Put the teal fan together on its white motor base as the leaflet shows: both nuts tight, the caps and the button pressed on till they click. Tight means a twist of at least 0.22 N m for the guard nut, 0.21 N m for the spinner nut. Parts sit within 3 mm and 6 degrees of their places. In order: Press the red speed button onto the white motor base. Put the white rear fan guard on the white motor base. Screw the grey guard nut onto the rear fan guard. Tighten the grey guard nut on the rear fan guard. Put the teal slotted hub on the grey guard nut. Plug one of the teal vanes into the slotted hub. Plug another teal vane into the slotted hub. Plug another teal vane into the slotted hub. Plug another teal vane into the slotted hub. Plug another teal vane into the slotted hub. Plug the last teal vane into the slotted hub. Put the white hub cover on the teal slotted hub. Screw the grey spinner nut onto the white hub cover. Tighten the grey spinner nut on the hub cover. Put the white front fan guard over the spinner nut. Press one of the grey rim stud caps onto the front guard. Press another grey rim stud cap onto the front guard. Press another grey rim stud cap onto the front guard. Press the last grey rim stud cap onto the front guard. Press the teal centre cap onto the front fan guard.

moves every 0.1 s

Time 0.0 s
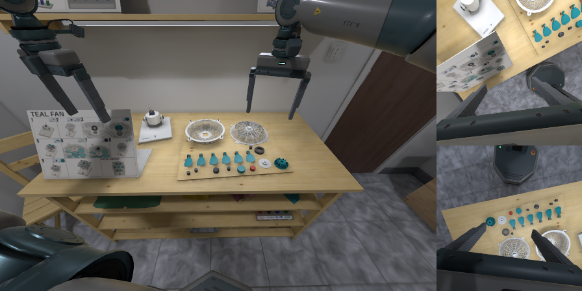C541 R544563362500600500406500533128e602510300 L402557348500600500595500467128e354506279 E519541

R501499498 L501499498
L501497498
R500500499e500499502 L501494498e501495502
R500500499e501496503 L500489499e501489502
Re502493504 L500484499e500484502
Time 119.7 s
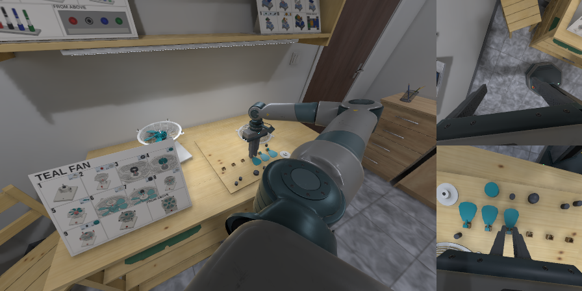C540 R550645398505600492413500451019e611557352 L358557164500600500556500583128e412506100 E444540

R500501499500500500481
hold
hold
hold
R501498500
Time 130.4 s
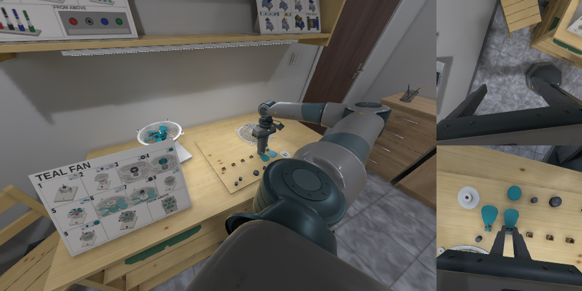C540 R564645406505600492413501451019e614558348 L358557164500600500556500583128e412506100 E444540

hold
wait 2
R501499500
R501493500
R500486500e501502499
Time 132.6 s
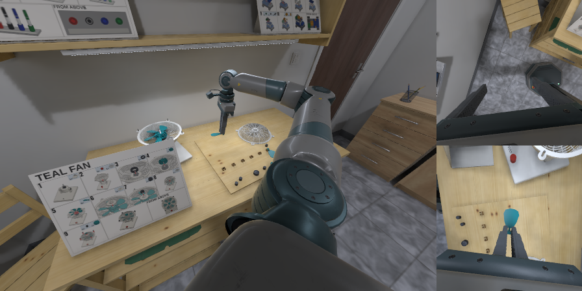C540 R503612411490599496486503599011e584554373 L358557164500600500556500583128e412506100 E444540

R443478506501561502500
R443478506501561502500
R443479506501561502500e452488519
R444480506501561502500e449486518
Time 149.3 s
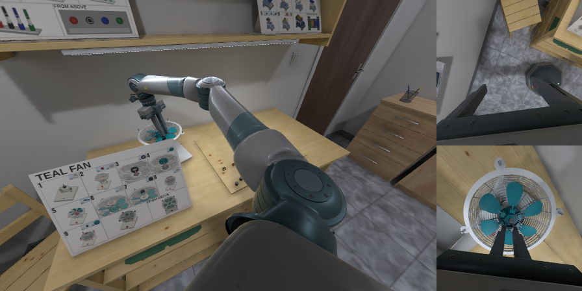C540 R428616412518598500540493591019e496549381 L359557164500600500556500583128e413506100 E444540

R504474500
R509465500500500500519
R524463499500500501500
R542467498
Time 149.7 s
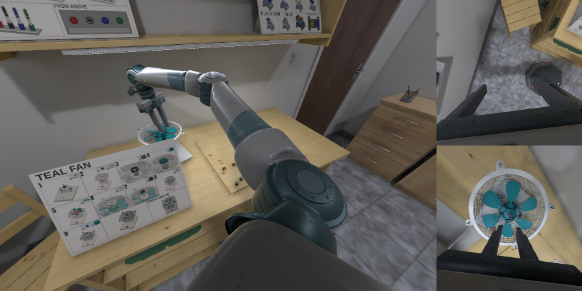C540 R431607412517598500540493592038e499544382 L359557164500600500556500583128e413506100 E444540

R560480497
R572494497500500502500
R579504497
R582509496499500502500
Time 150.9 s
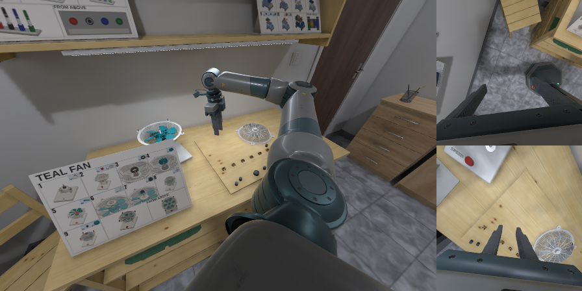C540 R505612409510599500540496591038e576552377 L359557164500600500556500583128e412506100 E444540

R580514495
R580514496500500502500e562513458
R580514496500500502500e558514456
R579515495500500502500e554515454
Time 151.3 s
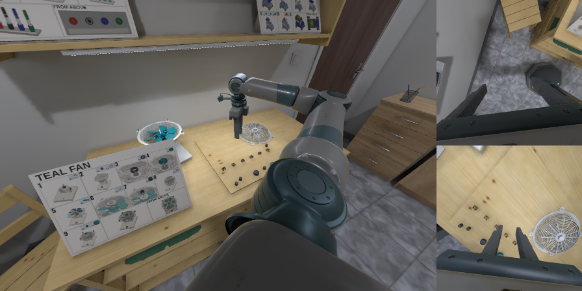C540 R531616408508600500540497592038e598556364 L358557164500600500556500583128e412506100 E444540

R579514495500500502500e550514452
R579515495
R579515496500500502500
R580515496e536509453
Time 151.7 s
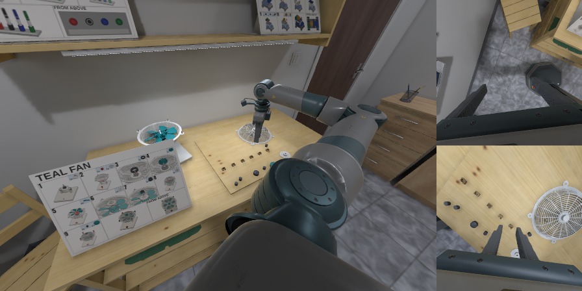C540 R557622407505600500540498592038e614561348 L358557164500600500556500583128e412506100 E444540

R580514496500500502500e532509454
R579514496e527510457
R574514496500500502500
R567514496
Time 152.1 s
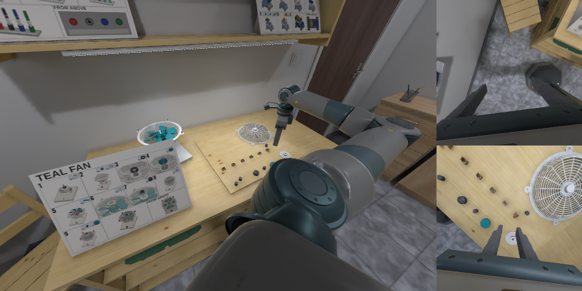C540 R583627406503600500540499592038e624564333 L358557164500600500556500583128e411506100 E444540

R554516496500500502500
R541518497e509506481
R525519498501500501500e505509488
R512518499
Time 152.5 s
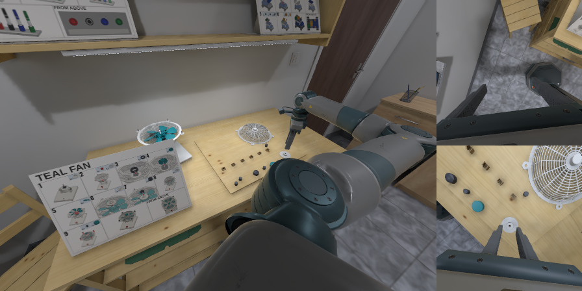C540 R599633405500600500540500592038e627565326 L358557165500600500556500583128e411506101 E444540

R504513500
R501508500500500500500
R500504499
hold
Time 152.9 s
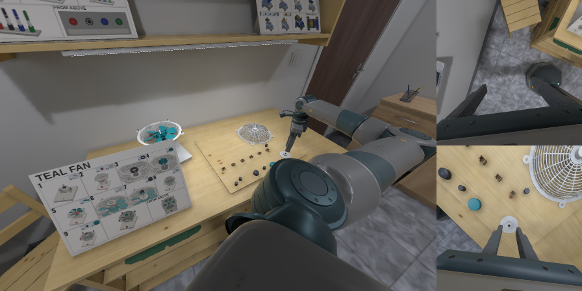C540 R600637405500600500540500592038e627566325 L358557164500600500556500583128e411506100 E444540

hold
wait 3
R499499499
hold
hold
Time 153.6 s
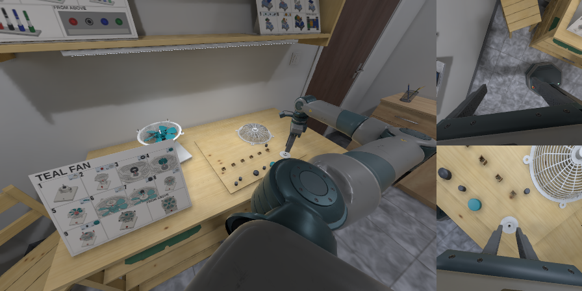C540 R600637405500600500540500592038e627566325 L358557164500600500556500583128e411506100 E444540

hold
R500505500
R500511500
R501518499
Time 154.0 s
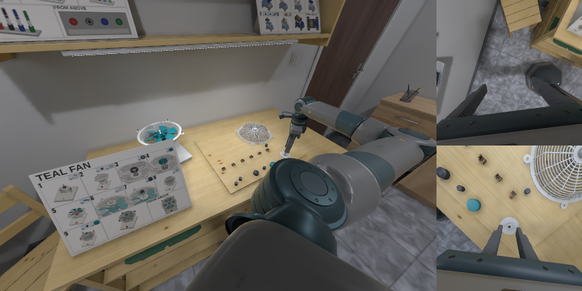C540 R599638405500600500540500592038e627567326 L358557164500600500556500583128e411506101 E444540

R501521499e499508500
R501520499
R500517499
R500512499
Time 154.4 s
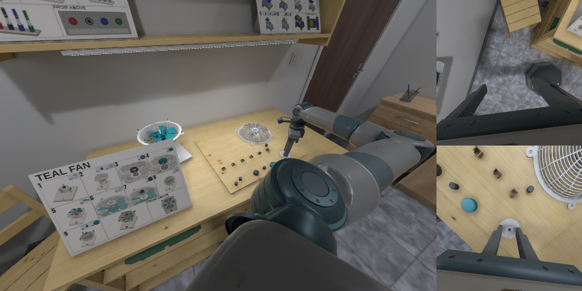C540 R600645405500600500540500592038e627569326 L358557164500600500556500583128e411506100 E444540

R500507500
hold
R500501500500500500462
hold
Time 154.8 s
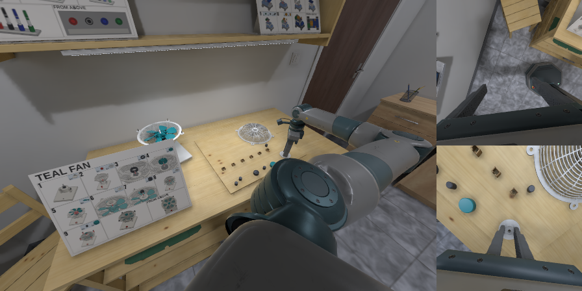C540 R600647405500600500540500592023e627569326 L358557164500600500556500583128e411506101 E444540

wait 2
R500499499
R500493499
R499486499
R494475500e501495499
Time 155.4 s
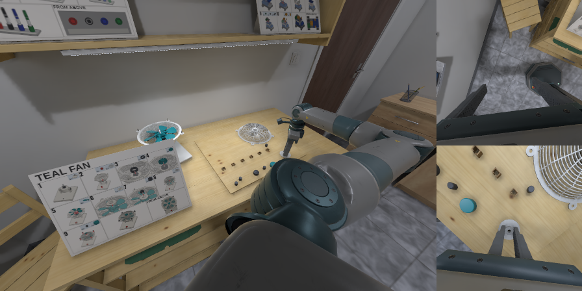C540 R599646405500600500540500592023e627568326 L358557164500600500556500583128e411506100 E444540

R487468500e500495501
R471464501
R455466502500500500500
R439472503e487493526
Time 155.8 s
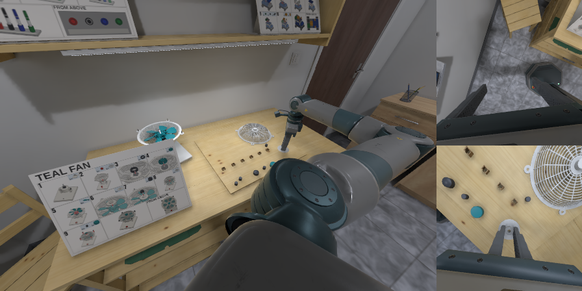C540 R591635406500600500540500592023e626566328 L358557164500600500556500583128e411506101 E444540

R429478504e482495533
R423482504e477494539
R421483503e474492541
R421483503500500501500e469492544
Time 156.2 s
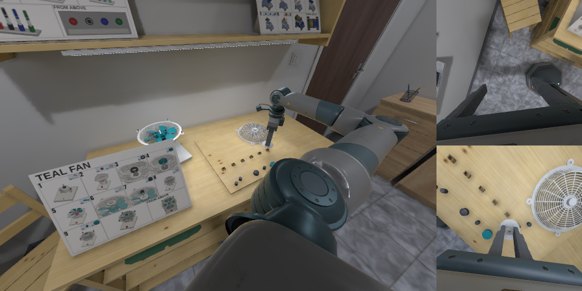C540 R567628407501600500540499592023e619564340 L358557164500600500556500583128e411506100 E444540

R421482503e465492545
R421482503
R420482504
R420483504
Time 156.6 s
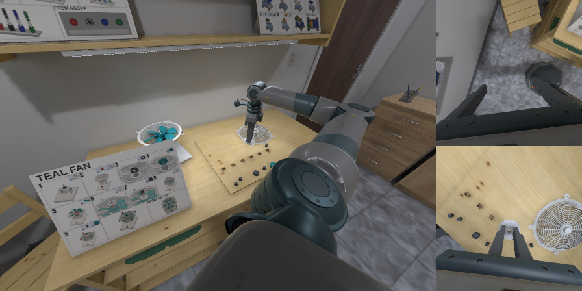C540 R540623409500600500540500592023e606560356 L358558164500600500556500583128e411506100 E444540

R420483504
R421483503
R421482503
R421482503
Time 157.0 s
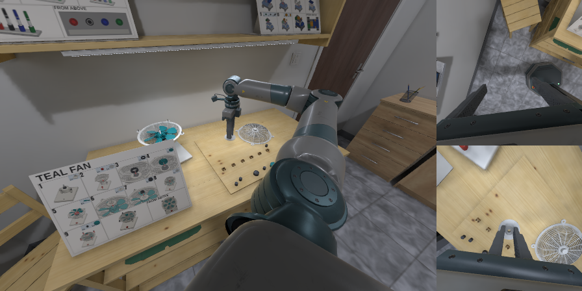C540 R517619410500600500540500592023e588555371 L358558164500600500556500583128e412506100 E444540

R421482503
R421483503
R420483503e429485526
R420483503e426483522
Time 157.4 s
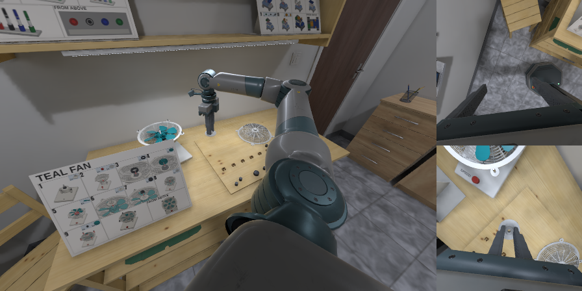C540 R487612411500600499540500592023e566550381 L358558164500600500556500583128e412506100 E444540

R420483504e425481517
R421484504
R421485504
R420487503
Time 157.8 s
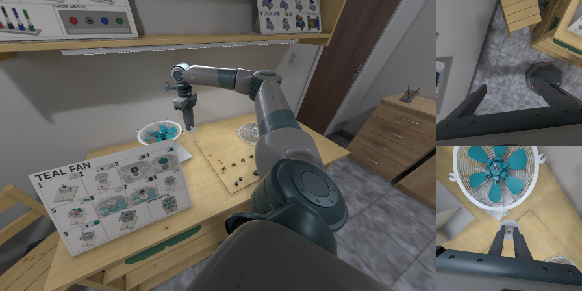C540 R460607413500600499540500592023e541544386 L359557164500600500556500583128e412506100 E444540

R421489503
R425490503
R432492503
R444496503
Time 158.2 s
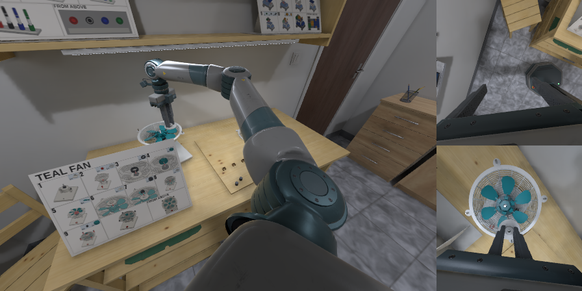C540 R435603414500600499540501592023e514541385 L359557164500600500556500583128e413506100 E444540

R455500502
R469505502
R481507502
R491508501
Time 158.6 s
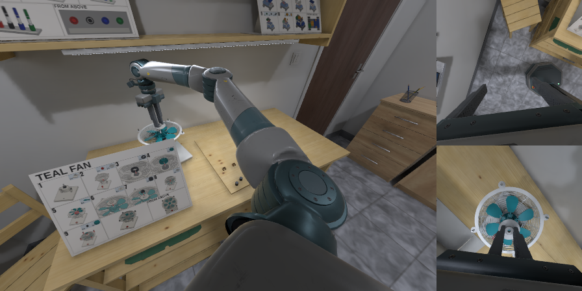C540 R423604415500600500540500592023e500542382 L359557164500600500556500583128e413506100 E444540

R497507500
R500505500
hold
hold
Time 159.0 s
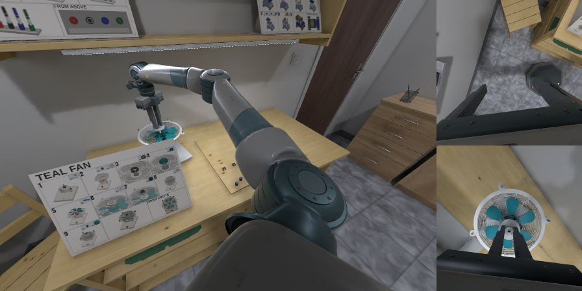C540 R421607415500600500540500592023e499543382 L359557164500600500556500583128e413506100 E444540

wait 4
R502499500
hold
hold
R502499500
hold
hold
hold
R501501499
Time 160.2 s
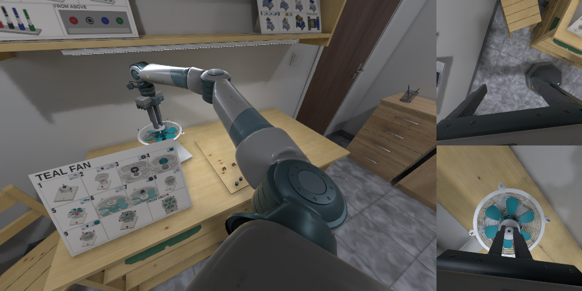C540 R421607415500600500540500592023e500543382 L359557164500600500556500583128e413506100 E444540

R501503499500500499500
R502506499
R502507499
R501509500
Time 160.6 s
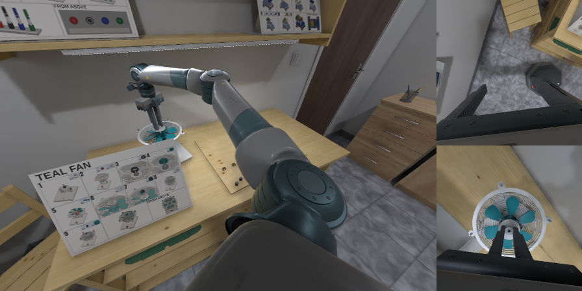C540 R421608415501600500540500592023e499544382 L359557164500600500556500583128e413506100 E444540

R501511500
R501512500
R502512499
R502510499
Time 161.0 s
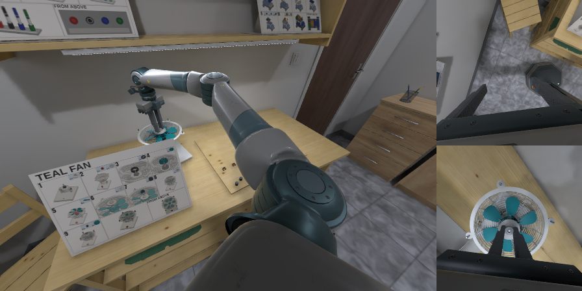C540 R421612415501600500540500592023e499545382 L359557164500600500556500583128e413506100 E444540

R501508499
R501505499
R501503500
R501502500
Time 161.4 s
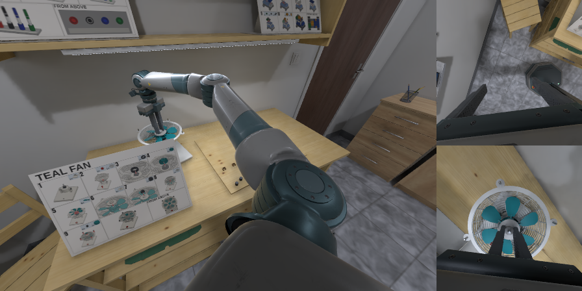C540 R421615415501600500540500592023e499547382 L359557164500600500556500583128e413506100 E444540

R502501500500499500500
R502501499500495500500
R502501499500491500500
R501501500500492500500
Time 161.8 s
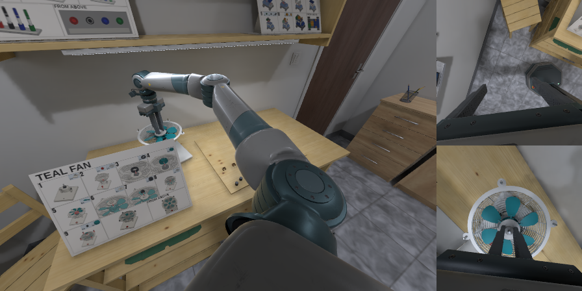C540 R421615415501600500536500593023e499547382 L359557164500600500556500583128e413506100 E444540

hold
hold
hold
hold
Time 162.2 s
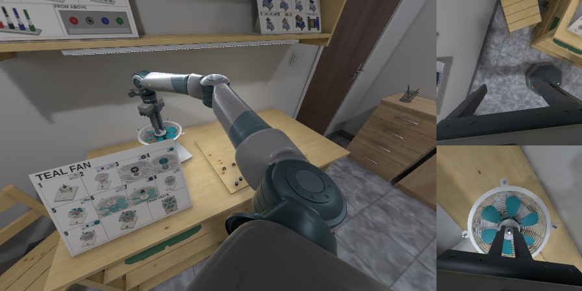C540 R421615415501600500532500595023e499547382 L359557164500600500556500583128e413506100 E444540

R502501500500500500510
R502501499500500500509
hold
hold
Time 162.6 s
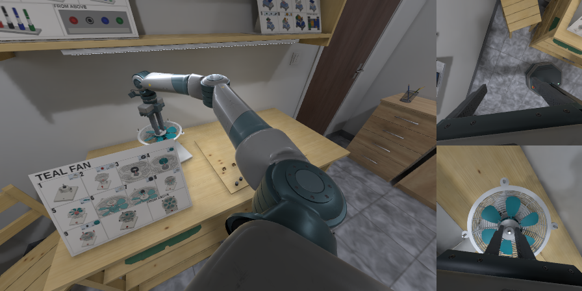C540 R421615415501600500532500595032e500547382 L359557164500600500556500583128e413506100 E444540

R501496500
R501490500
R503480499
R507470497
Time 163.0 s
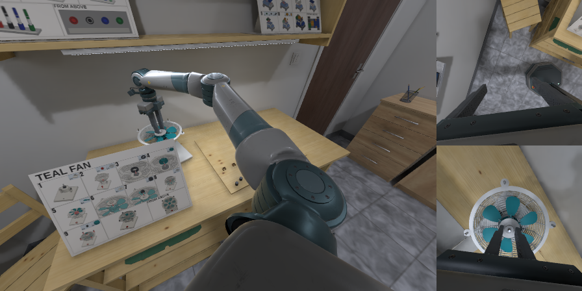C540 R422612415501600500532500595032e500546382 L359557164500600500556500583128e413506100 E444540

R519467493500498500511e520482503
R536471487500494500500
R554483482500489500500
R568495478499485500500
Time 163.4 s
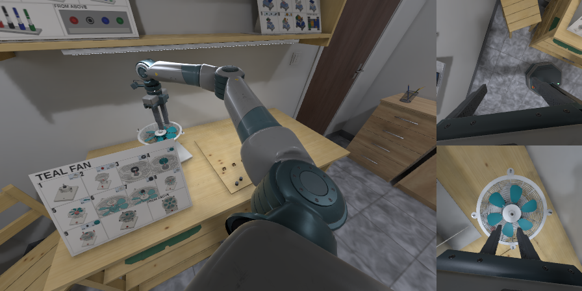C540 R431603412501600501527499596043e512541384 L359557164500600500556500583128e413506100 E444540

R576505475499482500500
R579510473499480500500
R579513472499479500500
R579515471499479499500e579511493
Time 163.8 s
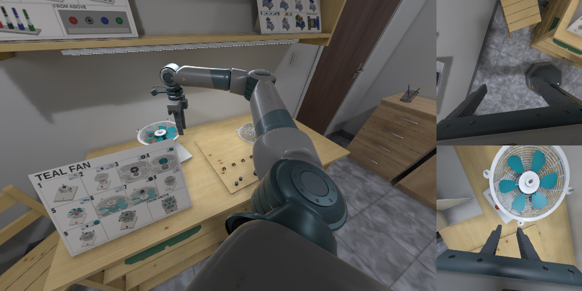C540 R455606403500600502505498600043e539544386 L359557164500600500556500583128e412506100 E444540

R578517472498479499500
R578518472498479499500
R578520472498478499500
R578520472499478499500
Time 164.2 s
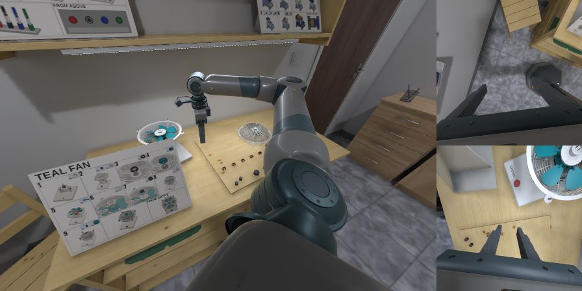C540 R484612393500600501478499598043e565549382 L359557164500600500556500583128e412506100 E444540

R578520472499479499500
R578520472499479499500
R578520472499479499500
R577520472499479499500
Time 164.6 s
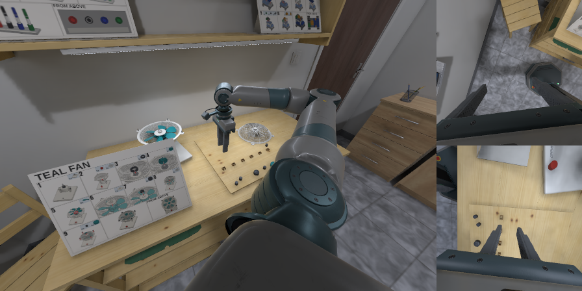C540 R510619384500600501455499589043e590555370 L358557164500600500556500583128e412506100 E444540

R577520472499479499500e569516444
R576519472499479500500e565516438
R573519473499479500500e559516435
R567519475499479500500e551512436
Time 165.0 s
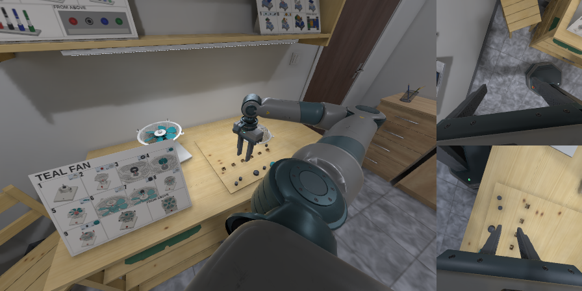C540 R534627376499600501434499575043e612561350 L358557164500600500556500583128e412506100 E444540

R558519479500479499500e540510443
R546520483500479499500
R531520489500481499500
R517520493499484499500
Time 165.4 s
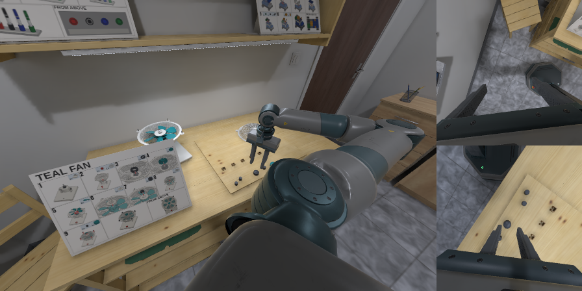C540 R548632371500600501420499560043e624564333 L358557165500600500556500583128e411506101 E444540

R507516497500488499500
R502511499
R501506500
hold
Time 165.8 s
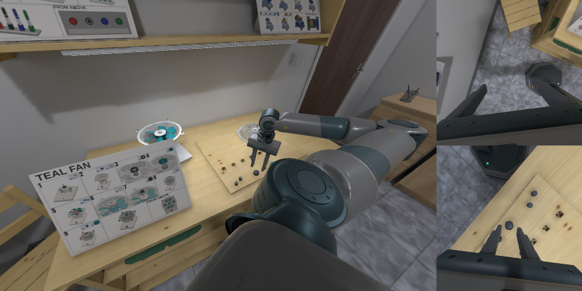C540 R550637370500600500414500551043e625563331 L358557164500600500556500583128e412506101 E444540

hold
hold
R500500500
hold
R501503500500503500500
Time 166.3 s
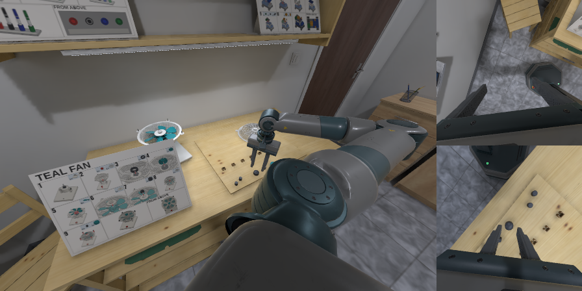C540 R550637370500600500414500551043e625563332 L358557164500600500556500583128e412506101 E444540

R501508499499507501500
R501515499499510501500e499505500
R501520499500509501500e498507500
R501521500500507500500
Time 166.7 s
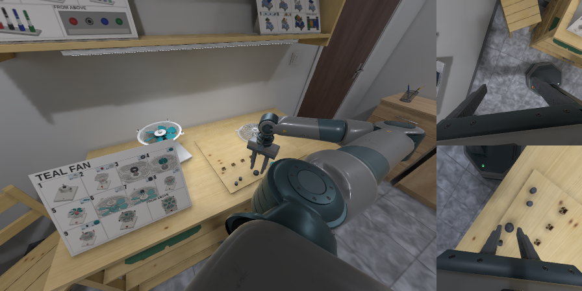C540 R550643370500600500420500560043e624564332 L358557164500600500556500583128e412506101 E444540

R501519500
R501514500
R501509499
R500505499
